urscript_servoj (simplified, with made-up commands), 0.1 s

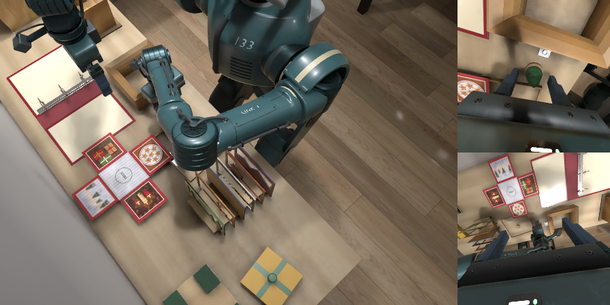R joints 130 23 -98 85 -54 102 -117, 424 -82 319, 0 0 -100, 0 -100 0, 110. L joints 102 -2 -104 109 96 -73 25, 278 -81 34, 0 0 -100, -99 -10 0, 60. Torso joints 346. Base. Camera 494 489 993, -25 -33 -91, -79 62 -1
right: servoj([2.2637, 0.4088, -1.7044, 1.4835, -0.9485, 1.7717, -2.0465])
right: rq_move(0)
left: servoj([1.7741, -0.0398, -1.8138, 1.9085, 1.6840, -1.2693, 0.4379])
left: rq_move(116)
set_torso([0.346])
set_base([0.000, 0.000, 0.0000])

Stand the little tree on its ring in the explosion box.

left: servoj([1.7476, -0.0479, -1.8437, 1.9035, 1.6480, -1.2484, 0.4472])
